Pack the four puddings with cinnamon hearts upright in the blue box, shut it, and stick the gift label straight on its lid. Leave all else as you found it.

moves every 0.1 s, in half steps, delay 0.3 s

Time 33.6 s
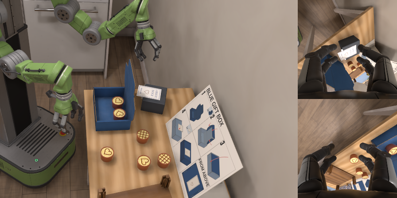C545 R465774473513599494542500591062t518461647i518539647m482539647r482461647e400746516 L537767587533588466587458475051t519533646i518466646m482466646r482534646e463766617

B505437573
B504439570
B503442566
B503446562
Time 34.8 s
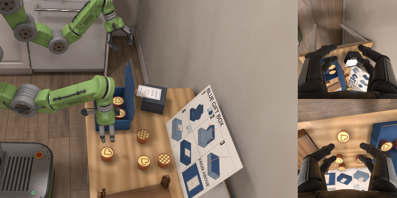C545 R502775469514599502489500599062t518461647i518539647m482539647r482461647e424746473 L504767604545588488588458524051t519533646i518466646m482466646r482534646e425766592

B499489512
hold
hold
hold
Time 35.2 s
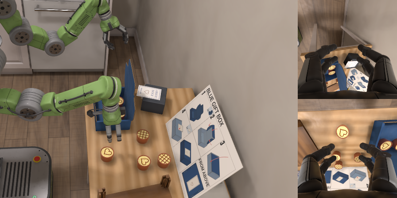C545 R506775470514599503483500599062t518461647i518539647m482539647r482461647e427746469 L500767605546588491586458529051t519533646i518466646m482466646r482534646e422766588

hold
hold
hold
hold
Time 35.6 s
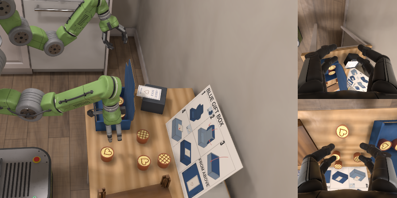C545 R506774470514599503483500598062t518461647i518539647m482539647r482461647e427746469 L500767605546588491586458529051t519533646i518466646m482466646r482534646e422766588

hold
hold
R495512496
R491528490
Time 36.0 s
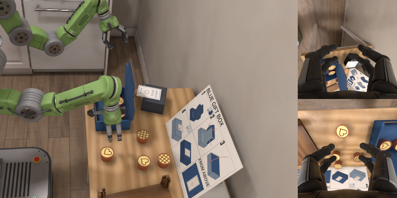C545 R506775470514599503483500598062t518461647i518539647m482539647r482461647e427746469 L500767605546588491586458529051t519533646i518466646m482466646r482534646e422766588

R485544484
R481554481
R482562479
R483562481
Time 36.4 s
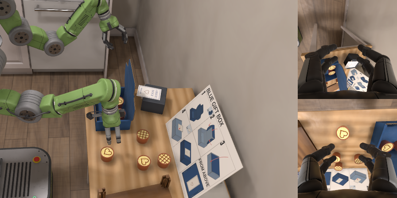C545 R504780468514599503483500598062t518461647i518539647m482539647r482461647e425750468 L500767605546588491586458529051t519533646i518466646m482466646r482534646e422766588

R488564487
R492562493
R497554497498502499500
R498542499
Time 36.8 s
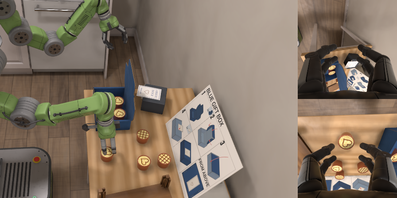C545 R501794465514599503483500598062t518461647i518539647m482539647r482461647e421759467 L500767605546588491586458529051t519533646i518466646m482466646r482534646e422766588

R498532499
R496524499
R498514499
R498504499
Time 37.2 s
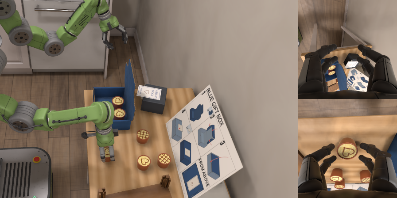C545 R501804464514599502483500599062t518461647i518539647m482539647r482461647e419764468 L500767605546588491586458529051t519533646i518466646m482466646r482534646e422766588

hold
hold
hold
Rt500503500i500497500m500497500r500503500
Rt500509500i500492500m500492500r500508500
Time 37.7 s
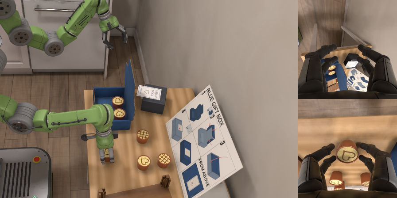C545 R501806464514599502483500599062t518461647i518539647m482539647r482461647e418765468 L500767605546588491586458529051t519533646i518466646m482466646r482534646e422766588

Rt500512500i500488500m500488500r500512500
Rt500511500i500488500m500488500r500512500
Rt500504499i500494499m500494499r500506499
Rt500506498i500491497m500491497r500509497
Rt500509497i500486496m500486496r500513496
Ri500487497m500487497
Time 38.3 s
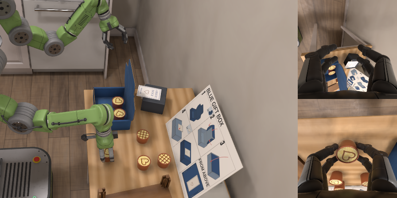C545 R501806464514599502483500599043t518471647i518530647m482530647r482471647e418765468 L500767605546588491586458529051t519533646i518466646m482466646r482534646e422766588

R498496499m500488497
R498484499
R497468501
R497444503
R496424511
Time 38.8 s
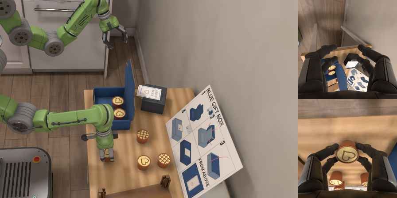C545 R501805464514599502483500599040t519472646i518528646m482528646r482472646e418765468 L500767605546588491586458529051t519533646i518466646m482466646r482534646e422766588

R495412532
R490412556
R486430580
R483452600
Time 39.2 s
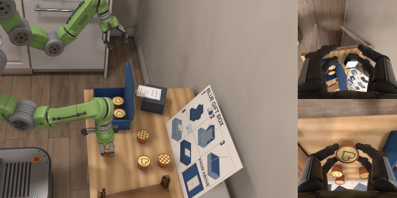C545 R501793466514599502484501599040t519472646i518528646m482528646r482472646e420758468 L500767605546588491586458529051t519533646i518466646m482466646r482534646e422766588

R479476616
R479490624503498499500
R478500626e501502539
R478502626503500499500e503496539
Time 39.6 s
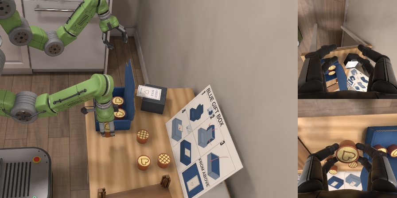C545 R498780484514599501484501599040t519472646i518528646m482528646r482472646e421752474 L500767605546588491586458529051t519533646i518466646m482466646r482534646e422766588

R479508624e508498543
R477514622e511504546
R480520610
R484520592
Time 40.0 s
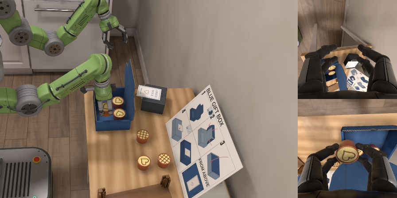C545 R493780512515599502483501599040t519472646i518528646m482528646r482472646e421752483 L500767605546588491586458529051t519533646i518466646m482466646r482534646e422766588

R488516564
R492510535
R495504513
hold
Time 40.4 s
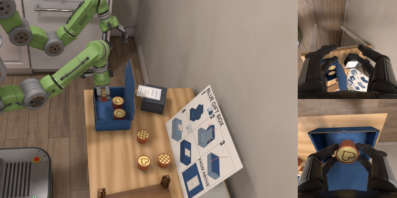C545 R490785534515599501483501599040t519472646i518528646m482528646r482472646e423754491 L500767605546588491586458529051t519533646i518466646m482466646r482534646e422766588

R499498497
R499498497501500498500
hold
hold
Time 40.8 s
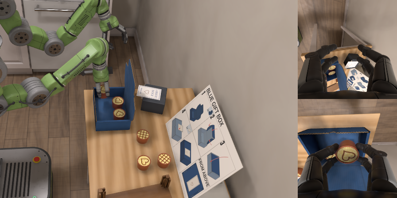C545 R489786537515599502483500599040t519472646i518528646m482528646r482472646e423755492 L500767605546588491586458529051t519533646i518466646m482466646r482534646e422766588

R501514498
R504532499499500502500
R505548498
R505558498501500503500
